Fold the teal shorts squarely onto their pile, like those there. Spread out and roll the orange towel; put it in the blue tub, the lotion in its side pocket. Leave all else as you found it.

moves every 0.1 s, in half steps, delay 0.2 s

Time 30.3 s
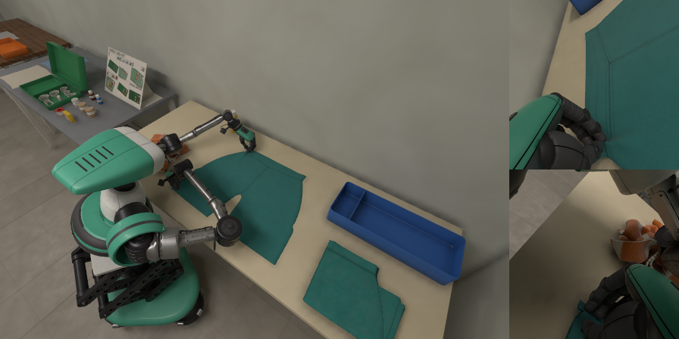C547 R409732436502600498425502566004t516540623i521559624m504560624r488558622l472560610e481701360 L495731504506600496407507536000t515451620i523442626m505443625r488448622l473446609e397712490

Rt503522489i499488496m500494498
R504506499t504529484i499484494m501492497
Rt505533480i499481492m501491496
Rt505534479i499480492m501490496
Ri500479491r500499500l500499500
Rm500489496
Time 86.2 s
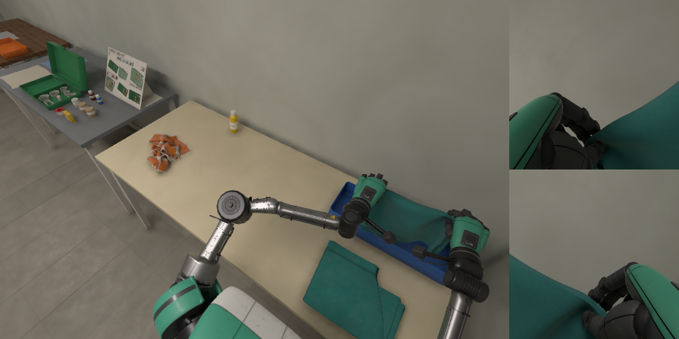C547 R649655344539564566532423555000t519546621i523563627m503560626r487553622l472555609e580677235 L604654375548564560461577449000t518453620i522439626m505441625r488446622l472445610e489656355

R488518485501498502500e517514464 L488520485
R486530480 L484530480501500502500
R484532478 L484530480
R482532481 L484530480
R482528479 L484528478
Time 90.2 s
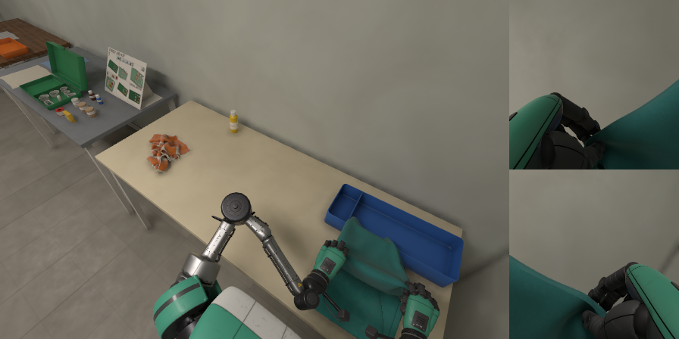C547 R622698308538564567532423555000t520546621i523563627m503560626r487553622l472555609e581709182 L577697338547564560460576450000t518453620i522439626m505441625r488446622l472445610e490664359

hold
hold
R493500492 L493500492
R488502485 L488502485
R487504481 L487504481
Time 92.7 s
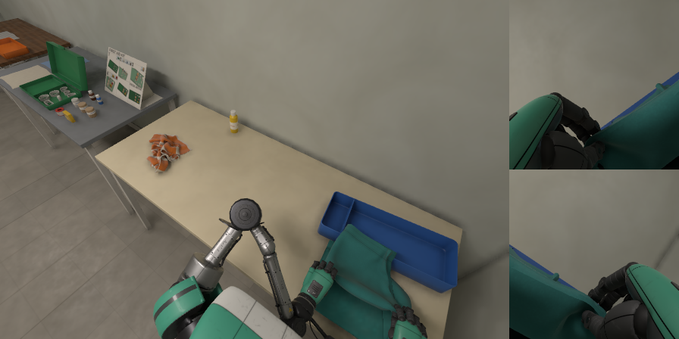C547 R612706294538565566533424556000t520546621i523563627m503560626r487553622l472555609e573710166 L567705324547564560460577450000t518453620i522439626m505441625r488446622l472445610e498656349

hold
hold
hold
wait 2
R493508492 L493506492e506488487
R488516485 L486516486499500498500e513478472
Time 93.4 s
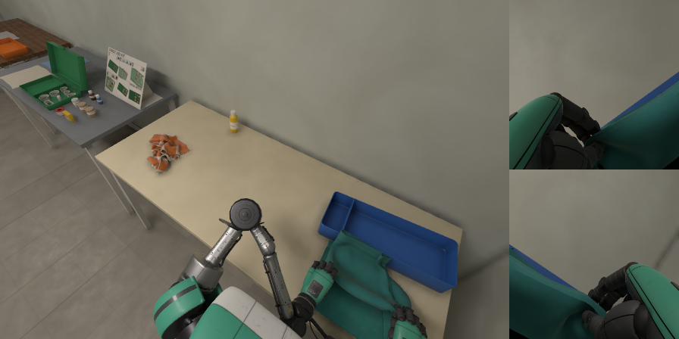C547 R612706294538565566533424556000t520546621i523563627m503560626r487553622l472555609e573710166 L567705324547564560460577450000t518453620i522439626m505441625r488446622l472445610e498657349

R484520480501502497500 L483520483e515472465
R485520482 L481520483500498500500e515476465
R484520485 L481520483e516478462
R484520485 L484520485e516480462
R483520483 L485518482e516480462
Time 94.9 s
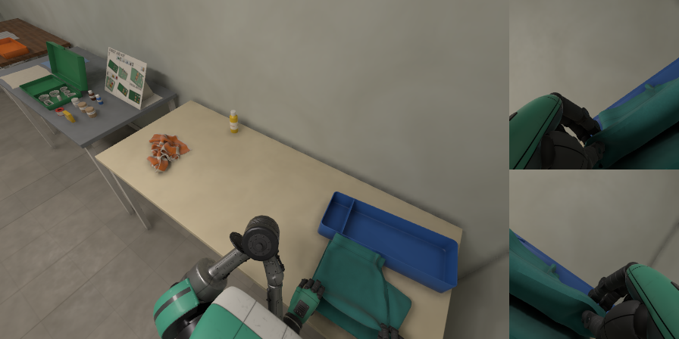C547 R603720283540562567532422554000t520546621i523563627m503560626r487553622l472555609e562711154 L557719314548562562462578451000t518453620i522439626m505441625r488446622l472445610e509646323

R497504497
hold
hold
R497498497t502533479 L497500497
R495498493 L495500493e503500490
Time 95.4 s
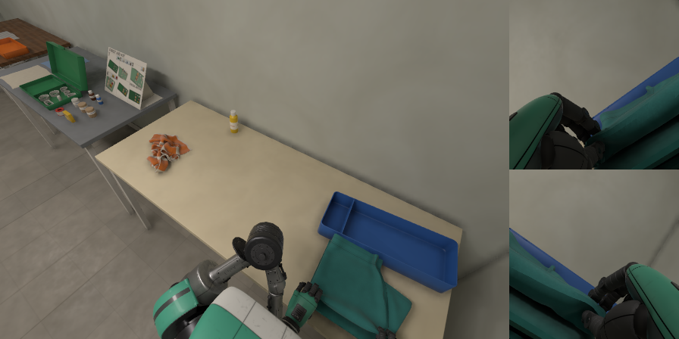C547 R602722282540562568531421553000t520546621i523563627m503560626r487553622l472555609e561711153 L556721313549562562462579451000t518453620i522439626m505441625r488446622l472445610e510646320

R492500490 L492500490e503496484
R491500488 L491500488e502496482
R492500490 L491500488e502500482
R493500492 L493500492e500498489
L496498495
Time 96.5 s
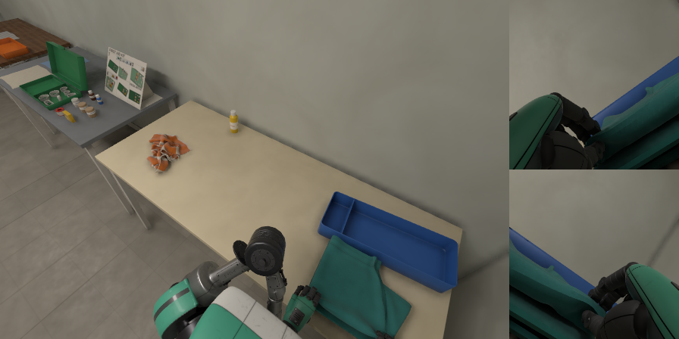C547 R600722280540562568531421553000t520546621i523563627m503560626r487553622l472555609e559708150 L555721310549562562462579451000t517453620i521439626m504441625r488446622l472445610e511645316

R501496502500500500500t495489503i498496499m501499499r500506500l500506500 L501494502t499500500i500509497m500503499r500496500l500495500
R501494502t495485502i499499498m501502499r500507500l500506500 L501494502t497513503i499500499m500498500r500492500l500492500
R501496502t496489502i500499499m500501500r500503500l501503500 Lt497513503i499501499m500499500r500494500l500494500
R503496501t498489500i500504499m500505500r500505500l501506500 L501496502t498516503i500495500m500495500r500493500l500493500e498500507
R501494504t500497500i500503500m500503500r500503500l500504500 L501496504t499508501i500497500m500497500r500498500l500497500e499504509
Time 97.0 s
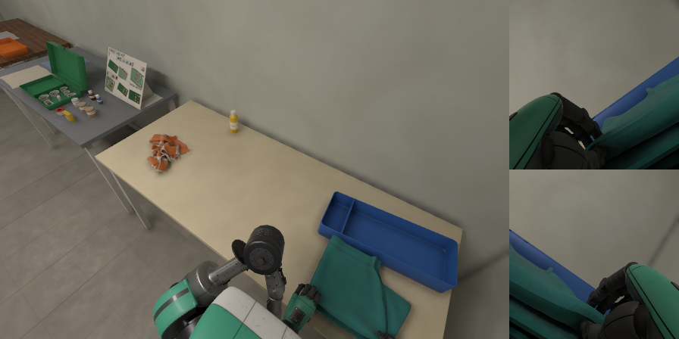C547 R600721280540561568531421553014t515532624i521560625m504561625r487561622l472562609e560708150 L555720310549562562462579451009t515464623i521440625m504440625r488439622l472438610e510644317

Rt501497500i500506501m500505500r500506500l500506500 L501496504t500506500i500494500m500495500r500495500l500495500e498502507
R501496502t501500500r500504500l500503500 L501496502t501500500i500498500m500498500r500498500l500498500e499502503
R503496501t501497500i500505500m500505500r500505500l500505500 L503496501t500504500i500495500m500495500r500494500l500495500e498498505
R503494501t500499500i500502500m500502500r500502500l500502500 L503496501t500502500i500498500m500497500r500497500l500497500e499502503
R501496502t500495500i500505500m500505500r500505500l500505500 L501496504t500505500i500495500m500495500r500495500l500494500e498500505
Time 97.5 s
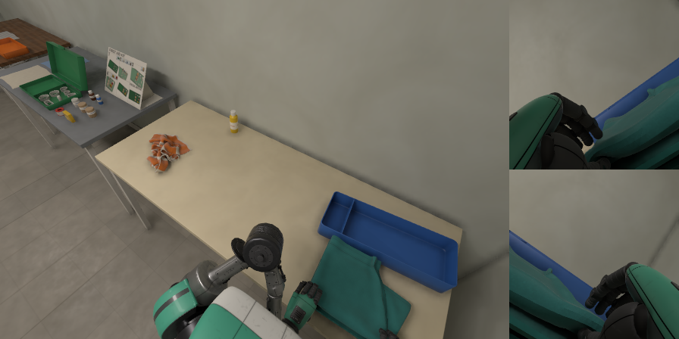C547 R601720280540561568531421553026t515527625i521567626m504567625r487568622l472569609e560708151 L555719311549562562462579451024t515473625i521434625m504434625r488433622l472431610e510644318

R501496502t500498500i500502500m500502500r500502500l500502500 L501496504502500499500t500502500i500498500m500498500r500498500l500498500e498498507
R501494504t500495500i500505500m500505500r500505500l500505500 L501496502t500505500i500495500m500495500r500495500l500495500
Rt500498500i500501500m500501500r500501500l500501500 L501496502t500502500i500498500m500498500r500498500l500498500
R501496502t500494500i500505500m500505500r500505500l500505500 L501494502t500506500i500494500m500494500r500494500l500494500
R500496500t500498500i500501500m500501500r500501500l500502500 Lt500502500i500498500m500498500r500498500l500498500
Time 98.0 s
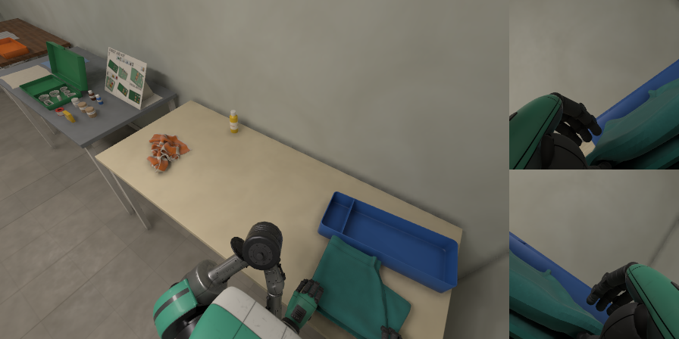C547 R601719281540561568531421553036t515521625i521572626m504573625r487573622l472575610e561709152 L556719312549561562462579452036t515479624i521428625m504427625r488427622l472425610e509644319

R496492495t500496500i500504500m500504500r500504500l500504500 L495494493t500504500i500497500m500497500r500497500l500497499
R491492488t500499500i500502500m500502500r500502500l500502500 L491492488499500503500e495494493
R488492483t500498500i500502500m500502500r500502500 L488492483i500498500m500498500r500498500e495490487
R487492481498500501500i500501500m500501500r500501500l500501500 L488492483l500499500e496490482
R488492483 L488492483e498490482
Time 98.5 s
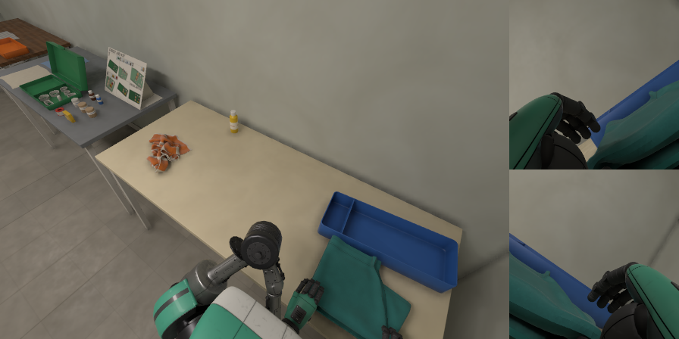C547 R600718279540561568531421553044t515517625i521576626m504577625r487577622l472579610e560705150 L554717310548562562461579452045t514483624i521424625m504423625r488423622l472421609e508642318

R488492483i500501500m500501500r500501500 L488492483498500501500i500499500e496490484
R488492483 L488492483t500501500l501499500e495490487
R488490485498500501500 L488490485e493490488
R494480494 L493482492e487488500
R498470501498498501500 L499470498498500501500e479486518
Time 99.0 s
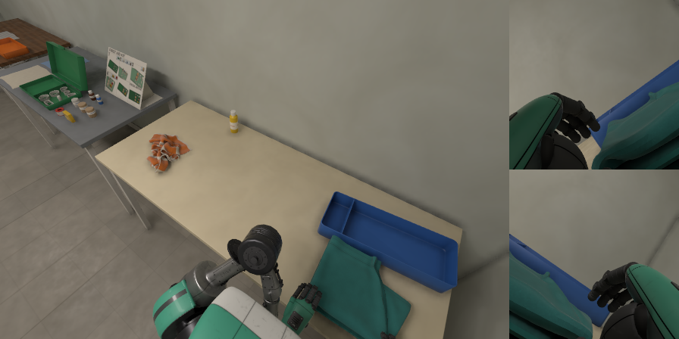C547 R597716275539562568531422554046t515517625i521577626m504578625r487578622l472580610e558689147 L551715306548563561461578451046t514484624i521422625m504423625r488422622l473419609e507640314

R501466504 L503466503e476488528
R501464504498500501500e498482501 L504464505498500501500e474486527
R501464504 L502466506e476490528
R501466504 L501466504
R501480504498500501500 L501478502
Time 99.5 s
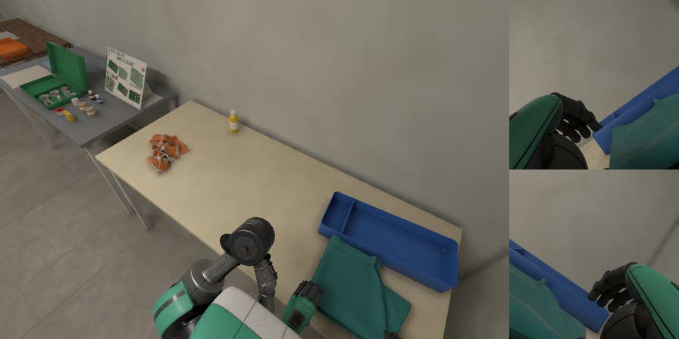C547 R597708275539563567532423555046t515517625i521577626m504578625r487578622l472580610e558682147 L552707306548564561461577450047t514484624i521422625m504423625r488422622l473419609e501637320

R501492502 L501492502500500500500
hold
L500500500
R503496501t500501500i500499500r500499500l500499500 L501498502498500501500t501499500i500502500m500501500r500501500l500502500
R514488508496498501500m500498500 L505488513495502504500t501495500
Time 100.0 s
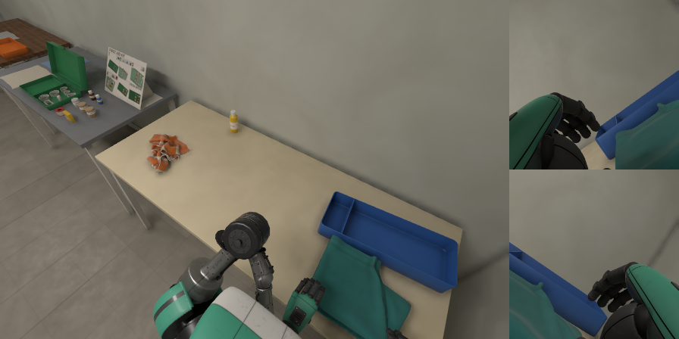C547 R597705276538564566532423556046t515517625i521577626m504578625r487578622l472580610e558679148 L552704306548564561460577450047t514484624i521422625m504423625r488422622l473419609e499636322

R523480517491496505500t500502500i500497500m500497500r500497500 L508480529492506507500t500497500m500502500r500503500l500503500e459496557
R526476525488496507500t501505499m500499499l500498500 L509476537489508510500t500494499i500503500m500502500e445498571
R525474529486496507500t501513498i500493499m500497499r500497500l500497500 L510478539489508510500t501486497i500508499m501505499r500503500l500503500e440502569
R525474529488496507500t500503500i500498500m500499500 L511476536488508509500t500499500i500501500m500501500e442512568
R527472526488496507500t500511498i500493499m500496500r500497500l500497500 L511476536488508509500t501492498i500504499m500504499r500503500l500503500e446528575
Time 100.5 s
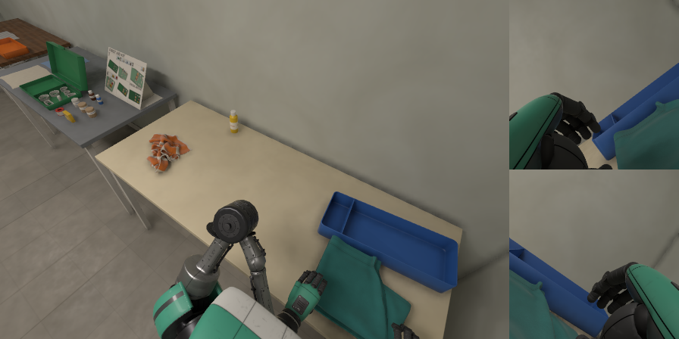C547 R602701280534571562533429563036t515523624i521573625m504575625r487575622l472577610e561666154 L554700313545571554453570446034t515476623i521427625m504426625r488425622l473423609e489635335

R528472524488496507500t499497501i500500501m500499501l500499500 L511474536488508509500t499505501i500500501m500501500e449538576
R528474524488496507500t500501500i500498500r500497500l500497500 L510478539489508510500t500497500i500503500r500503500l500503500e451544569
R530480523488494507500t501508499i500494499m500497500 L508480540489508510500t499504502i500500501m500501501e448550568
R532484523486492507500t500499501i500499500m500497500r500498500 L504484541489510510500t500496500i500503500m500501500r500502500l500503500e445556565
R533486520483490506500t500499501i500499500m500498500l501498500 L502488542490512512500t501485496i500509498m500505499e445558558
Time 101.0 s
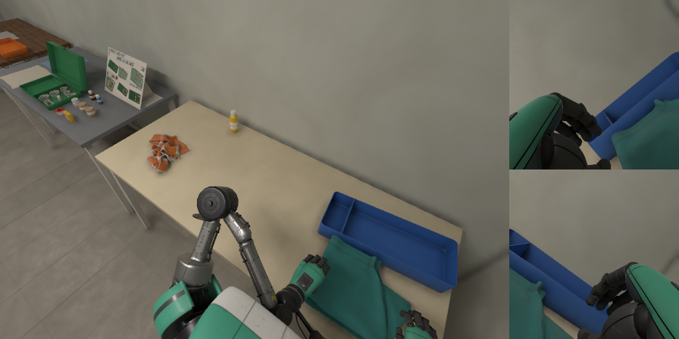C547 R609695287526580555535439572026t515529623i521568625m504572625r487571622l472573610e560649167 L556695322542580543443560443029t515473624i521430625m504428625r488429622l473427609e475645353

R533486520483490506500t499495501m500498500r500498500l501498500 L501488544490512512500t500499500i500502500m500504500r500502500l500502500e446556550
R533488520485490505500m500497500r500498500l500497500 L501488544490512512500t500499500i500501500m500501500e449556542
R533488520485492505500t499500500i500499500r500497500 L501488544490512512500t499507502i500498501m500500501r500503500l500502500e453554534
R533488520485492505500t500504500m500500499l500498500 L501488544488512513500t500501500
R533486520485490505500t501511497i500495499m500498499r500497500l500497500 L501488544488512513500t501494498i500504499m500503499r500503500l500503500
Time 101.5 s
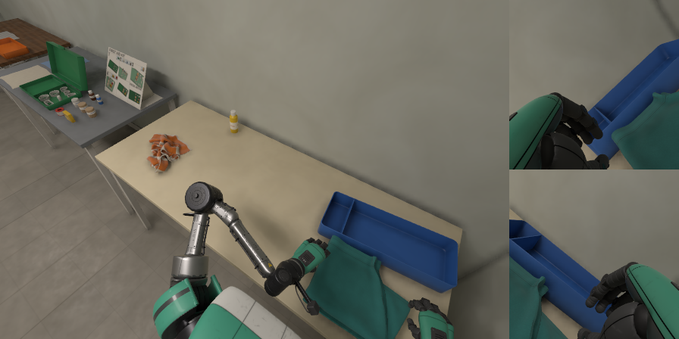C547 R618693292517588544531453583026t515527624i521567625m504568625r487568622l472570610e561639181 L557693333536588531431547445021t515469623i521434625m504432625r488432622l473430609e462659365

R531486521485490505500t501503499i500499500m500499500e518500549 L501488542490512512500t500501501i500501500m500501500
R530488519485492505500t501510497i500494499m500496500r500499500e528516537 L502488540490510512500t501493499i500504499m500503499
R521494510491496503500t500495502i500501501m500499501e522516520 L503492525494506506500t501485496i500508498m500505499
Rt500500501i500499500m500499500e508508505 L501496508t500504501i500499501m500501501
Rt499493502i500503501 Lm500499501
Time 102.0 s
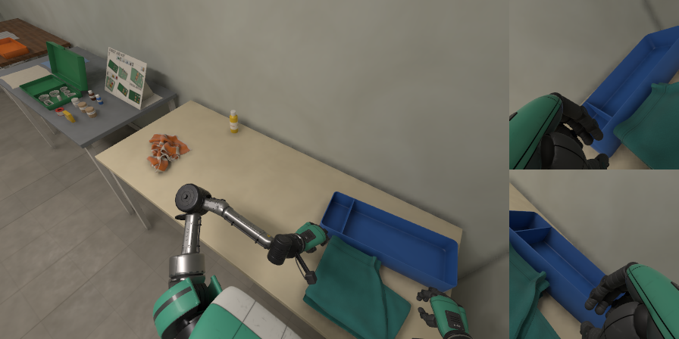C547 R625690296509594533527465590013t516536623i521562625m504565625r487565622l472567610e565639193 L557690343528594519422534448009t516462622i521440624m504436624r488435622l473433609e453665368

L497498499500500500500
hold
hold
hold
hold
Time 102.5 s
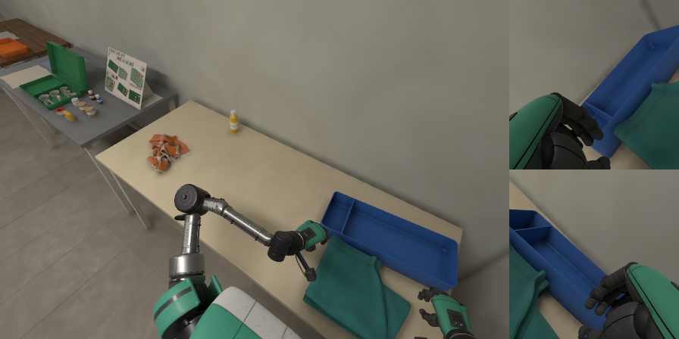C547 R625690296510594534527465590021t515529625i521565626m504565625r487565622l472567610e565639192 L557690343528594519422534448021t515471624i521436626m504435625r488435622l473433609e453665368

R518514508506504498500e519520495 L504518511504496494500
R535530515512508493500e535538491 L509536524509494488500
R545542518517512494500 L512548532512492485500
R545542518519512493500 L511546530512492485500
R543540518518512491500 L508544529513492483500
R543538518518512491500 L509544531513492483500
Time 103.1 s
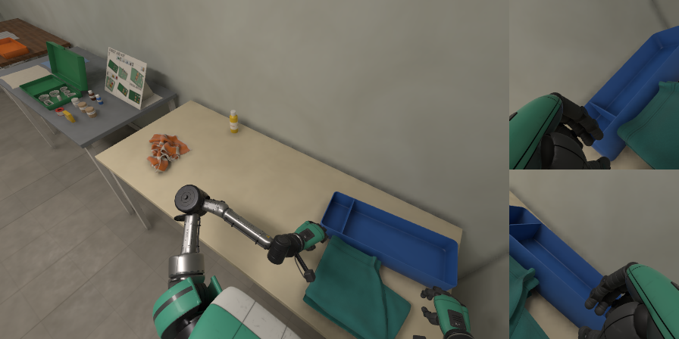C547 R632696299515590541530457585021t515529625i521565626m504565625r487565622l472567610e572648192 L559697348534590526427543447021t515471625i521436626m504435625r488435622l473433609e452670370

R543538518518512491500 L509546531512494485500
R543540518519512493500 L509546531512492485500
R543540518519512493500 L509546531512492485500
R540540517518510491500 L510542528512494485500e512516504
R534534517514510493500 L511534526509494488500
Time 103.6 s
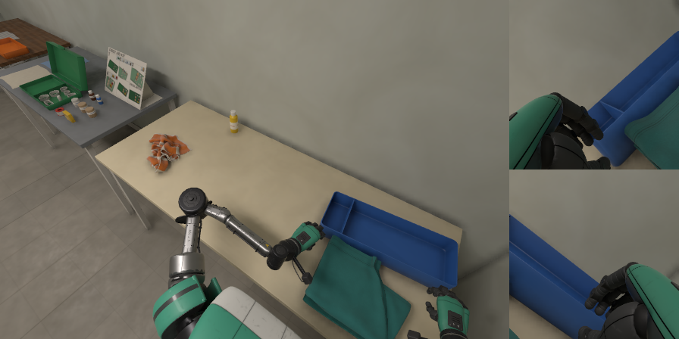C547 R644706305526581552535442573021t515529625i521565626m504565625r487565622l472567610e582665192 L562708356545581538438559448021t515471625i521436626m504435625r488435622l473433609e453677372

R524530519509508497500 L514526520505496492500
R517520524507504495500 L515520518504498494500
R515526522505504496500 L512522517505498496500
R517528524505506496500 L512522517505498496500
R518526525508506497500 L515522518505498496500
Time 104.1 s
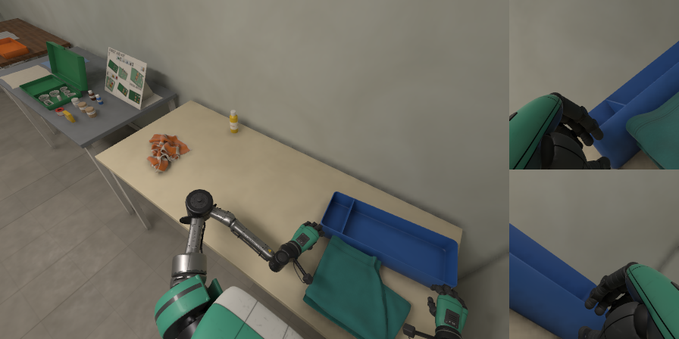C547 R651714310533575558537434565021t515529625i521565626m504565625r487565622l472567610e586680195 L565716363549574545445567449021t515471625i521436626m504435625r488435622l473433609e457680372

R517526524508504497500 L515520518504498494500
R516524520505504496500e503536525 L514520516505498496500
R510514516e499516522 L512512515503498497500
R506502511e499504515 L512504515
R502502506e501504508 L511502513498498501500
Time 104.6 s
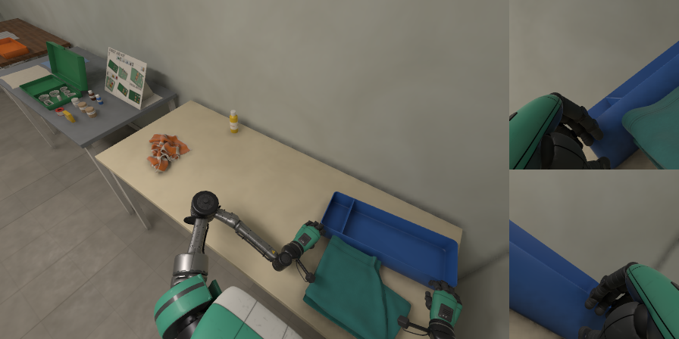C547 R656721316537571559537430561021t515529625i521565626m504565625r487565622l472567610e587689202 L569722367551571549449571451021t515471625i521436626m504435625r488435622l473433609e461681372

R504502505e500502506 L512500515
R505498507e501498508 L514498514500498500500
R502498506e501498508 L512496515
R502500506e501500508 L511500513
R504498505e498498507 L512498515
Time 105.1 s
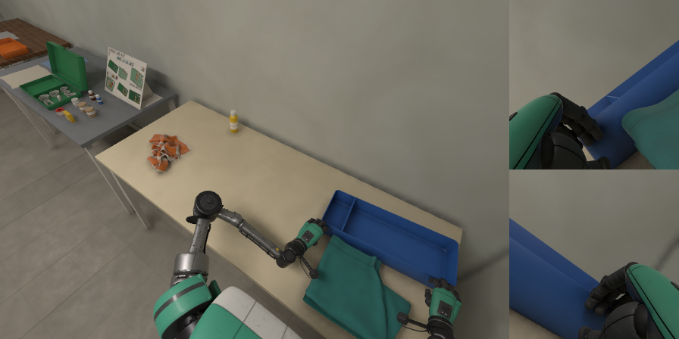C547 R657721318538571559537430560021t515529625i521565626m504565625r487565622l472567610e588689204 L573722371550571549450571450021t515471625i521436626m504435625r488435622l473433609e463681372

R504498505e499500509 L511500513500498500500
R504500505e498500507 L512498515
R504502505e501502508 L514500514
R504502505e501500508 L514500514
R504500505e499498509 L511498513
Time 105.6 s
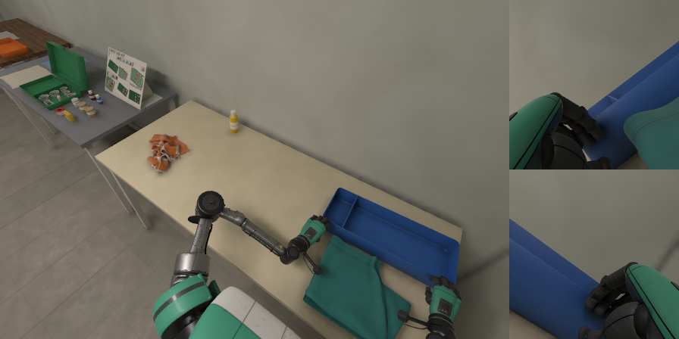C547 R658721319538571559537430561021t515529625i521565626m504565625r487565622l472567610e588689206 L576722375550571550450571450021t515471625i521436626m504435625r488435622l473433609e465681372

R504496505e499498509 L511496513500498500500
R502498506e499500509 L511498513
R502502506e501502508 L511500513
Re503500508 L508498510
hold
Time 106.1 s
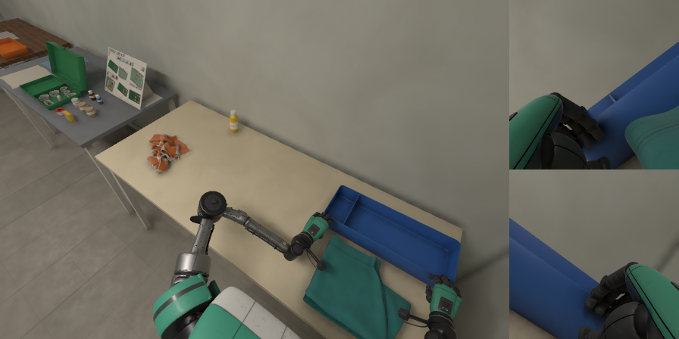C547 R659722321538571559538430561021t515529625i521565626m504565625r487565622l472567610e587689208 L579722379549571550450570449021t515471625i521436626m504435625r488435622l473433609e467680371

Rm500500501
R500498500
hold
hold
B501500500
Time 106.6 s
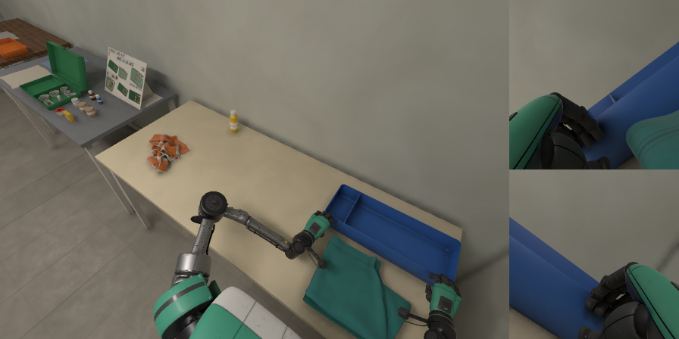C547 R659722321538571559537430561021t515529625i521565626m504565626r487565622l472567610e588689209 L580722379549571550450570449021t515471625i521436626m504435625r488435622l473433609e467681371

B503500500
Rm500500499 B506501500
B508502500
Rm500501500 B509502500
B510501500
B510501500
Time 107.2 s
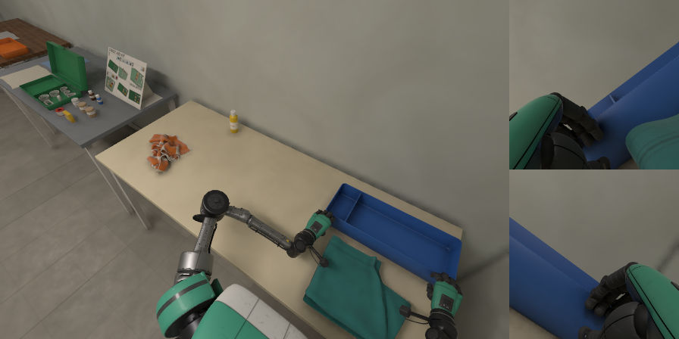C547 R662722323538571559537430561021t515529625i521565626m504564625r487565622l472567610e590689211 L582722382549571550450570449021t515471625i521436626m504435625r488435622l473433609e469681373

B508501500
B506501500
B504501501
hold
hold
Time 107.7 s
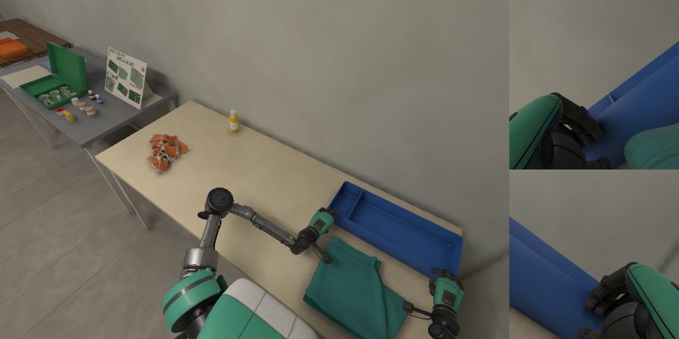C547 R665722326538571559537430561021t515529625i521565626m504565625r487565622l472567610e593689213 L585722384549571550450570449021t515471625i521436626m504435625r488435622l473433609e472681376

hold
R488488490498502501500t500497500i500502500m500503500r500503500l500503500 L488488490499502503500t500502500i500497500m500498500r500497500l500497500
R477478478499504503500t500498500m500502500r500502500 L476480481497504503500i500498500r500498500l500498500
R474468469499506503500t500495500i500505500m500504500r500505500l500505500 L468472476495504504500t500505500i500495500m500496500r500495500l500495500
R472474470495506504500t500498500i500502500m500501500r500502500l500502500e488438472 L470472475494506506500t500502500i500499500m500498500r500498500l500499500
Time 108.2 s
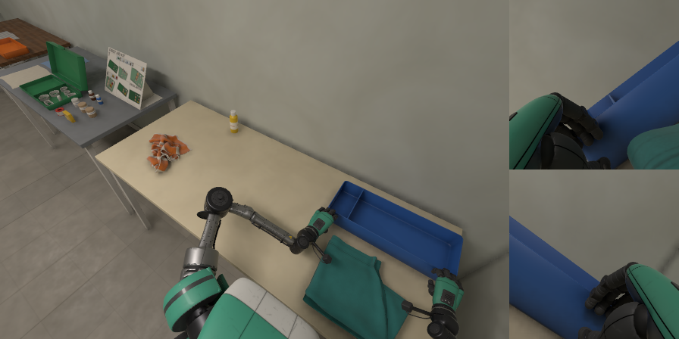C547 R663720324538572559539430560025t515527625i521566626m504567625r487567622l472569610e592682211 L583720382549572549449569449024t515473624i521434626m504434625r488433622l473431609e469680376

R469468473491506505500t500497500i500503500m500503500r500503500l500503499 L479466478491508510500t500504500i500497500m500497500r500496500l500497500
R460462478490508508500 L484460480488508515500t500502500r500499500
R456454480489510510500t500497500i500503500m500503500r500502500l500503500e461398499 L486454480487510517500t500503500i500497500m500497500r500498500l500497500
R456454478487510511500t501498500i500501500m500501500l500501500e463416497 L485452478487512517500
R456456480486510509500t501498500i500502500m500502500r500502500l501502500e464432488 L485454478487512517500t500502500i500498500m500498500r500498500l500498500
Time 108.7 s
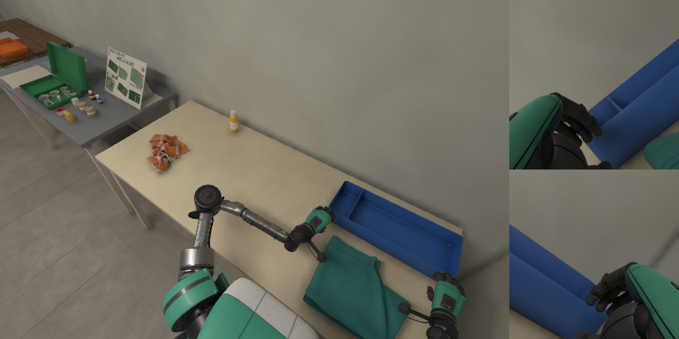C547 R654711317538577552546436561033t514523625i521571626m504571625r487571622l472574609e587661207 L577711376544581540439559447033t515477624i521430626m504429625r488429622l473427609e461676376

R456456480488510509500e465442485 L487454477487510517500r500498500l500498500
R455456480489510510500t500498500i500502500m500502500r500502500l500502500e464448483 L488454479487510517500t500502500i500498500m500498500r500498500
R455456480487508511500r500502500e466454483 L486454480487512517500r500498500l500498500
R455456480487508511500t500498500i500501500m500501500l500501500e466458483 L486454480487512517500i500498500
R455454480489510510500t500498500i500502500m500502500r500502500l500502500e465460485 L486454480487510517500t500502500m500498500r500498500l500498500
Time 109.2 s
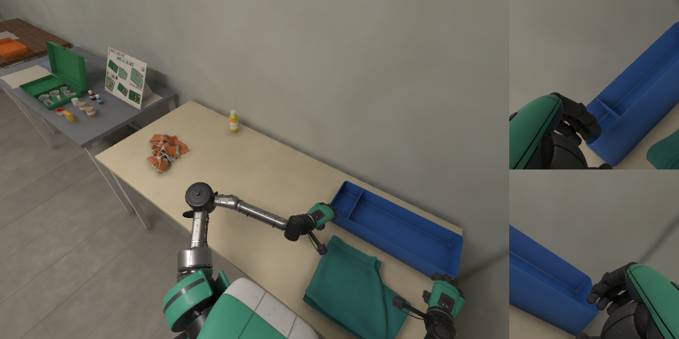C547 R642700311535585540557447563038t515521625i521573626m504573625r487574622l472576609e578647203 L573700370534590526426543449038t515480624i521427626m504426625r488426622l472424609e458671375

R456458480487510511500e469468484 L487456477487510517500
R459460481489508510500e478480480 L489458481487510516500m500499500
R472474487492504507500e490492484 L493472488491506512500
hold
R498500501
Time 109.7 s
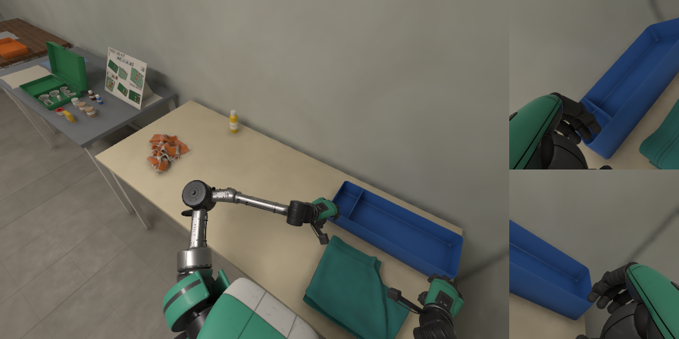C547 R632690306531590530565457563041t515519625i521575626m504575625r487576622l472578609e572641198 L569690365523596513416526452041t515481624i521425626m504425625r488424622l472422609e458666373

hold
hold
hold
R500496500
hold
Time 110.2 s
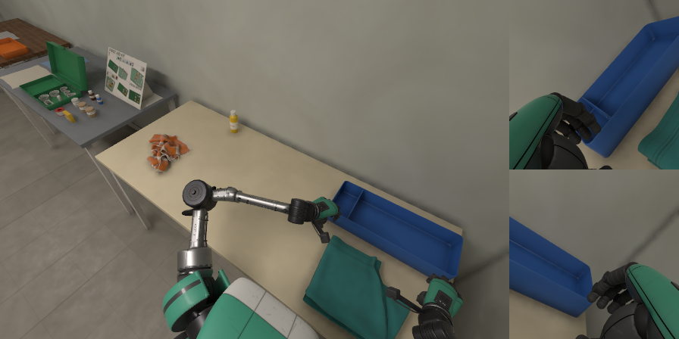C547 R632690306530591529565458563041t515519625i521575626m504575625r487576622l472578609e572641198 L570690364522597513416526452041t515481624i521425626m504425625r488424622l472422609e458666373

hold
hold
B500501500
B499503501
B498507502
B497512503
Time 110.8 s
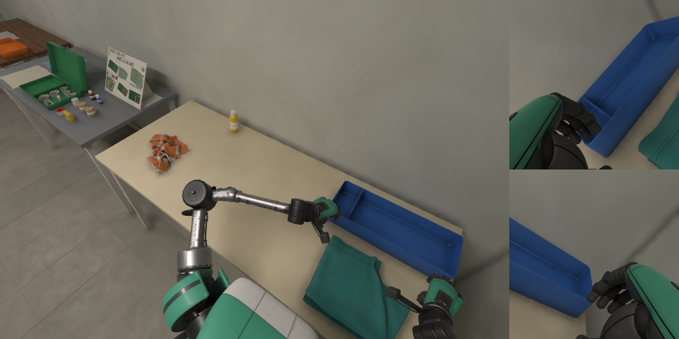C547 R632690306530591530565458563041t515519625i521575626m504575625r487576622l472578609e572641198 L569690365522597513416526452041t515481624i521425626m504425625r488424622l472422609e458666373

B496516503
B495519504
B494523506
B493527507
B492531507
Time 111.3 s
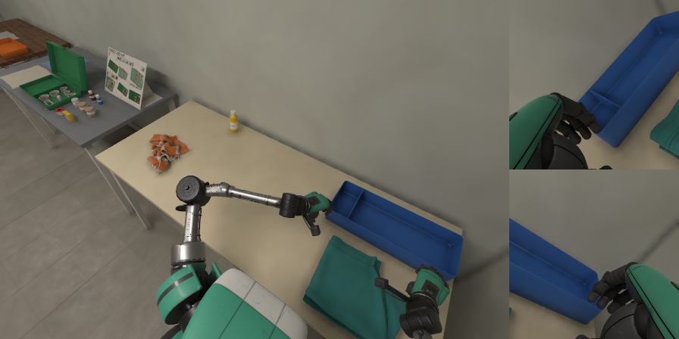C547 R625690315530591530564458564041t515519625i521575626m504575625r487576622l472578609e566641206 L561690372522597514417526450041t515481624i521425626m504425625r488424622l472422609e450666379

B491534508
B490538509
B489541510
B488544511
B487547512
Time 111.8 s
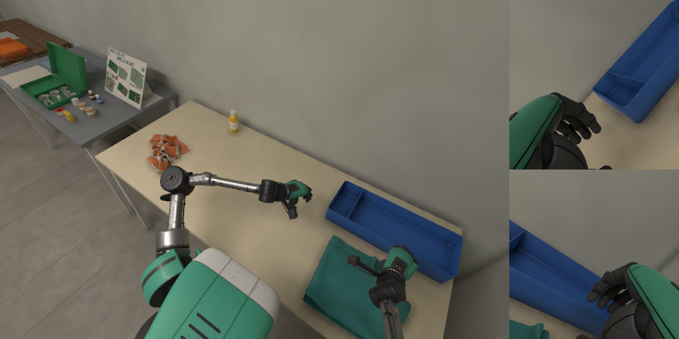C547 R608690332529591531562458566041t515519625i521575626m504575625r487576622l472578609e553641222 L543690388522597514419526448041t515481624i521425626m504425625r488424622l472422609e432666392

B486550512
B486553512
B485555513
B485557514
B484559514
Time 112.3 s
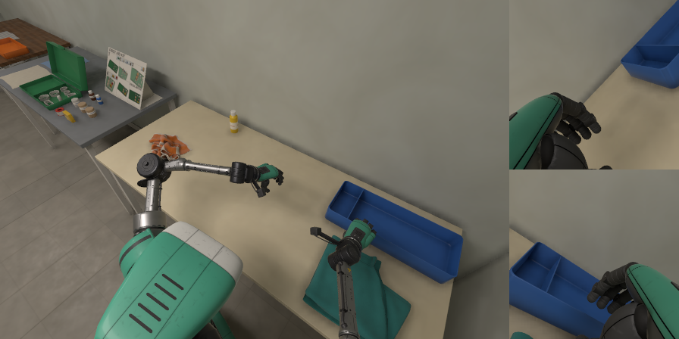C547 R584690357527591532559458568041t515519625i521575626m504575625r487576622l472578609e534641244 L517690410521597515421526444041t515481624i521425626m504425625r488424622l472422609e405665408

B483561514
B482562515
L497498499 B483563516
B483564516
B482565515
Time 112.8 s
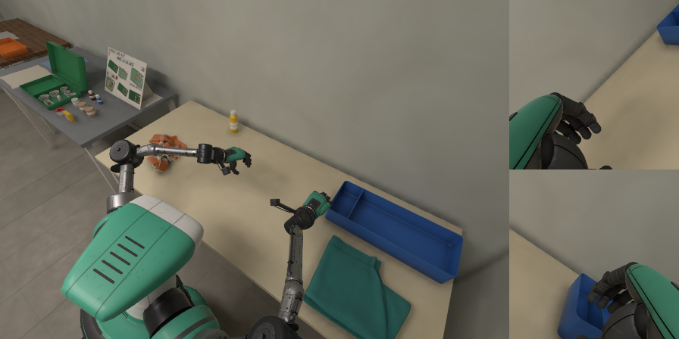C547 R554690385526591533556458572041t515519625i521575626m504575625r487576622l472578609e510641269 L483690434520597516424526440041t515481624i521425626m504425625r488424622l472422609e372666426

B482566515
B482566516
B482566516
B482566516
B482565516
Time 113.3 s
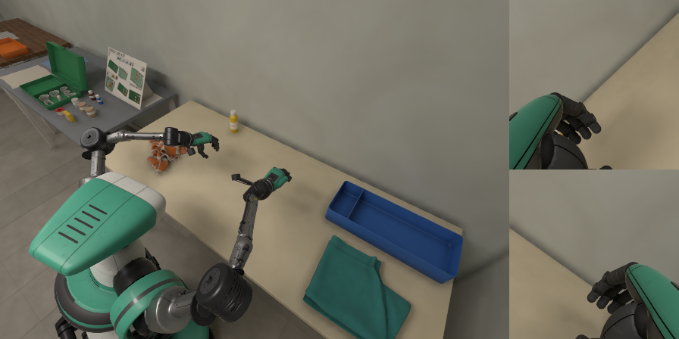C547 R519690413524591535551458575041t515519625i521575626m504575625r487576622l472578609e482641295 L446690458519597517428526436041t515481624i521425626m504425625r488424622l472422609e336666444

B482564516
B482563515
B483563515
B484561515
B484559514
